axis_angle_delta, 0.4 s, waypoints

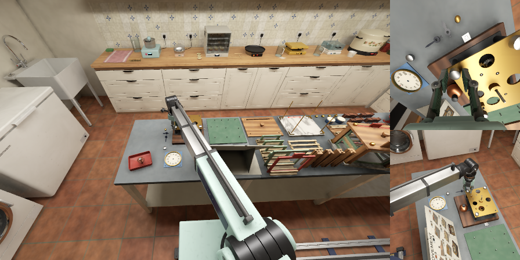R 800 282 110, 0 0 -100, 88 -47 0, 31. Base. Head -2 48. Camera 34 167 900, 67 -3 -74, -4 -100 0

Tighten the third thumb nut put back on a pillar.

position: 0.0 0.0 0.0; rotation: 0.00 0.00 1.00 61.5
